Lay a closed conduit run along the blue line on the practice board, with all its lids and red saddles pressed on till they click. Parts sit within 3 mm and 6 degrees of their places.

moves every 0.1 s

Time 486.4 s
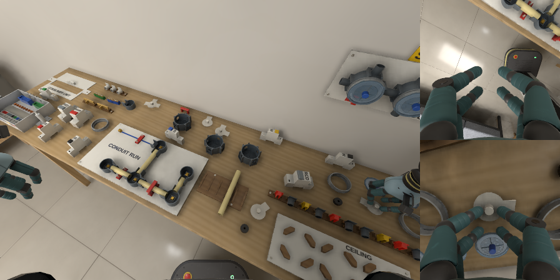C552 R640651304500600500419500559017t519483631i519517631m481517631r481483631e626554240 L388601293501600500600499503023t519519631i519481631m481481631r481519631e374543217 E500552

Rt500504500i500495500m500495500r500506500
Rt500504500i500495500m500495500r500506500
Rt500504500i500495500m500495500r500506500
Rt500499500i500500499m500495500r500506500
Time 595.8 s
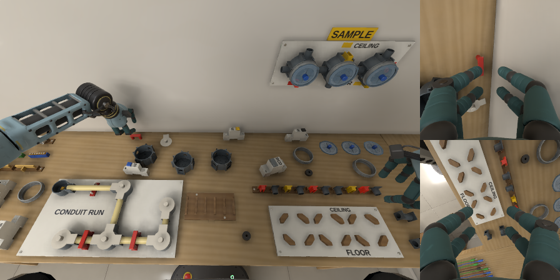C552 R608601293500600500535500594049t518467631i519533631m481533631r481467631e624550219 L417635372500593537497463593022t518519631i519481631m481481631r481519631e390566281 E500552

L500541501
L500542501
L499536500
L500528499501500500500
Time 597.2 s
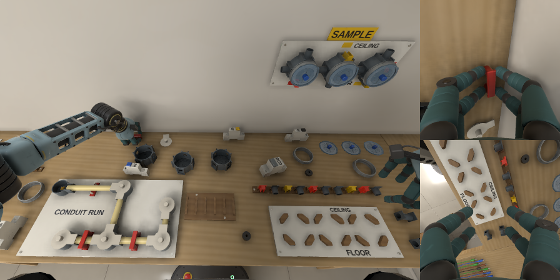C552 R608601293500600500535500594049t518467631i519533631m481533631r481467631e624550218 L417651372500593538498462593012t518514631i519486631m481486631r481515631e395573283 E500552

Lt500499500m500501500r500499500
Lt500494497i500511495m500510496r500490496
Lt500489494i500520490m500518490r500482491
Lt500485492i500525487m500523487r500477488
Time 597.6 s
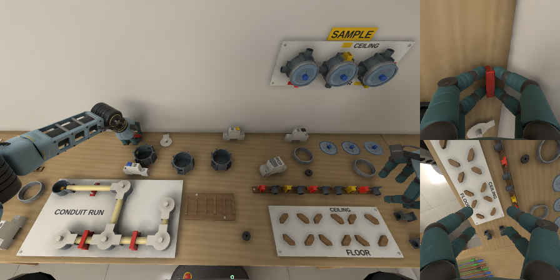C552 R608601293500600500535500594049t518467631i519533631m481533631r481467631e624550218 L417651372500593538498462593007t518511630i519488631m481488631r481512630e395573283 E500552

Lt500487494i500523488r500479490
L500495499t500489495
L499485499
L499475499
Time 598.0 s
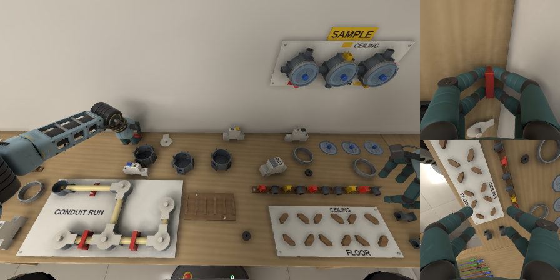C552 R608601293500600500535500594049t518467631i519533631m481533631r481467631e624550218 L417650372500593538498462593005t519510629i519488630m481488630r481512630e395573283 E500552

L499466498
L498458493
L494450484
L491452475500507500500
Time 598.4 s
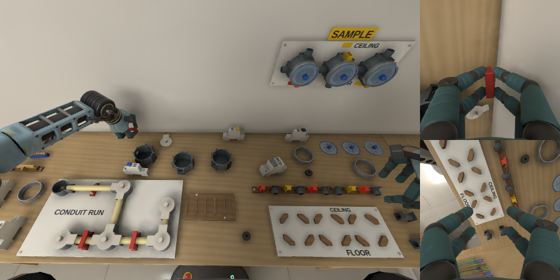C552 R608601293500600500535500594049t518467631i519533631m481533631r481467631e624550218 L416637370500592538498462592005t519510629i519488630m481488630r481512630e390567280 E500552

L488460468500518499500
L485473462499532499500
L482484455499543500500
L478491447499551500500
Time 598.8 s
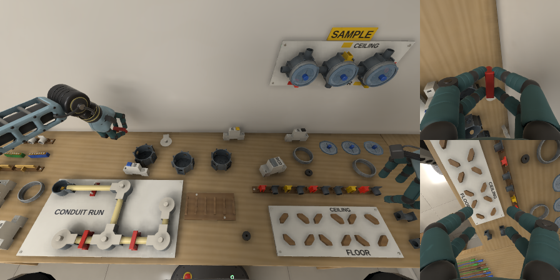C552 R608601293500600500535500594049t518467631i519533631m481533631r481467631e624550219 L412626359511593536525462589005t519510629i519488630m481488630r481512630e380562268 E500552

L475496438500555500500
L474498432500557499500
L473499430499557499500
L476501435499557499500
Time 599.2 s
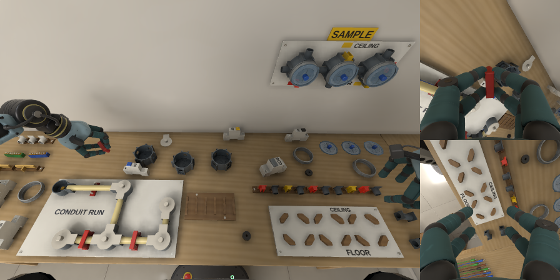C552 R608601294500600500535500594049t518467631i519533631m481533631r481467631e624550219 L404625338530593522573463557005t519510629i519488630m481488630r481512630e373557252 E500552

L479503445499557499500
L483509453499550499500
L484517457499537499500
L487527462499522499500
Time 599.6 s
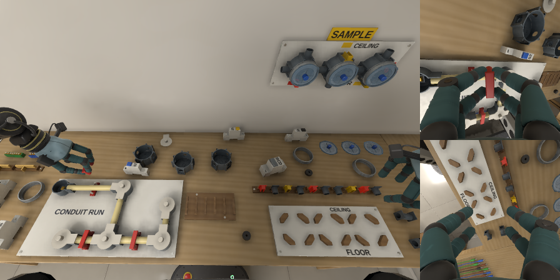C552 R608601294500600500535500594049t518467631i519533631m481533631r481467631e624550219 L398628320537593502592463509005t519510629i519488630m481488630r481512630e372555246 E500552

L490535471499511500500
R500499498 L494532482
L497521491
hold
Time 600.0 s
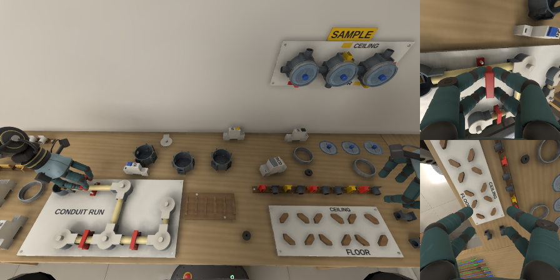C552 R608601294500600500535500594049t518467631i519533631m481533631r481467631e624550219 L395637313538593498593462500005t519510629i519488630m481488630r481512630e372556245 E500552

hold
hold
hold
hold
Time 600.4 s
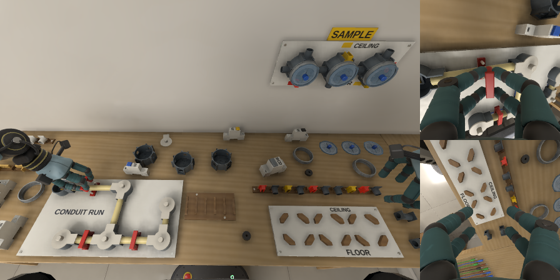C552 R608601294500600500535500594049t518467631i519533631m481533631r481467631e624550219 L395639313537593498593463500005t519510629i519488630m481488630r481512630e372556244 E500552

L501500500500501505500
L502501500499501510500t500490496i500523488m500523488
L503501501498502515500
L503502501498501516500
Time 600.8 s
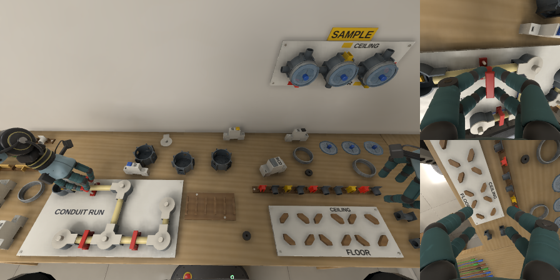C552 R608601294500600500535500594049t518467631i519533631m481533631r481467631e624550219 L396639313529596496596471499005t519510630i519489630m481488630r481512630e372556245 E500552

L503502501498502517500
L503503501498502516500
L502505500498501514500
L502508501499501511500
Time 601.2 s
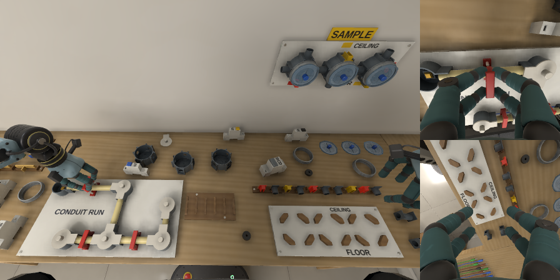C552 R608601294500600500535500594049t518467631i519533631m481533631r481467631e624550219 L396640313511599493599489498005t519510630i519489630m481488630r481512630e372558248 E500552

L501511500
L501513499
L500514499500500502500e501500506
L500513499e501500505
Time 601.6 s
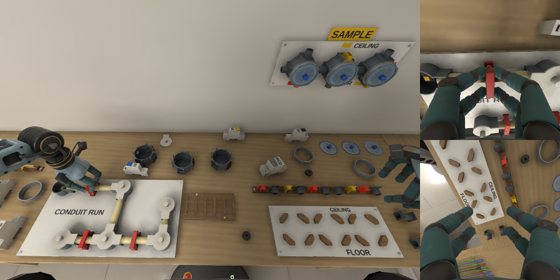C552 R608601294500600500535500594049t518467631i519533631m481533631r481467631e624550219 L396645313505600493600495497005t519510630i519489630m481488630r481512630e373559250 E500552

hold
L500504499
hold
hold
hold
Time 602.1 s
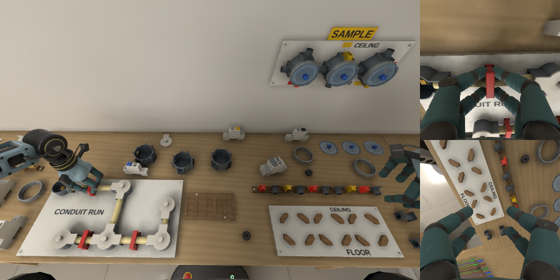C552 R608601294500600500535500594049t518467631i519533631m481533631r481467631e624550219 L396647314504600493600496498005t519510630i519489630m481488630r481512630e373559251 E500552

L500499499t500495498i500512495m500512495r500489496
Lt500499500i500499500m500499500r500499500
Lt500502500i500498500m500498500r500502500
L500497499501500500500t500503500i500497500m500497500r500503500
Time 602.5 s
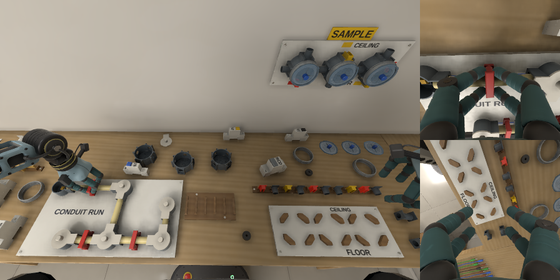C552 R608601294500600500535500594049t518467631i519533631m481533631r481467631e624550219 L396646314504600493600496498009t519512630i519486631m481486631r481513630e373559251 E500552

L500490497505499502500
L499482495508498504500
L500484495507498503500t500502500i500499500m500499500
L500490497i500498500m500498500r500501500
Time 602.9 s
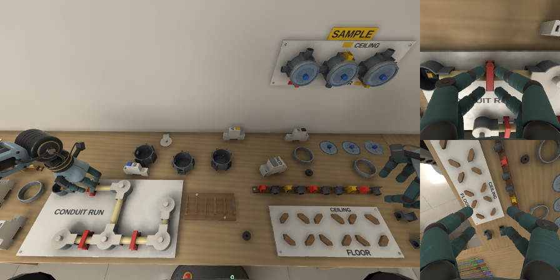C552 R608601294500600500535500594049t518467631i519533631m481533631r481467631e624550219 L396642313501600499600499499013t519514630i519485631m481485631r481515630e372557247 E500552

Lt500503501r500502501
hold
hold
hold
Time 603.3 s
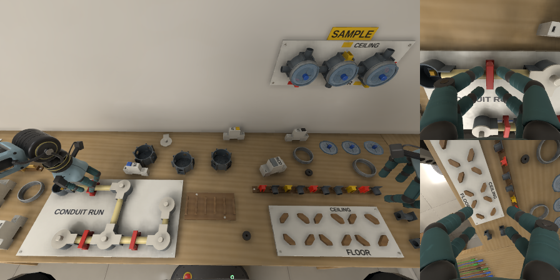C552 R608601294500600500535500594049t518467631i519533631m481533631r481467631e624550219 L396642313501600500600499499018t519517631i519483631m481483631r481517631e372556246 E500552

hold
Lt500495500i500504500m500504500r500495500
hold
Lt500495500i500504500m500504500r500495500
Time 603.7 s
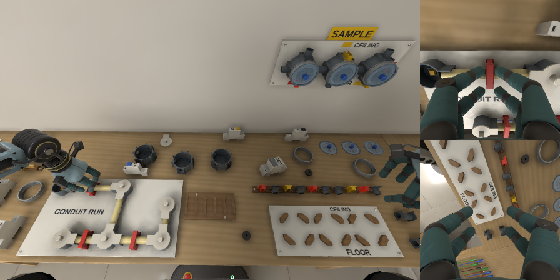C552 R608601294500600500535500594049t518467631i519533631m481533631r481467631e624550219 L396641313501600500600499499012t519514631i519485631m481485631r481514631e372556246 E500552

Lt500495500i500504500m500504500r500495500
Lt500495500i500504500m500504500r500495500
Lt500495500i500504500m500504500r500495500
Lt500495500i500504500m500504500r500495500
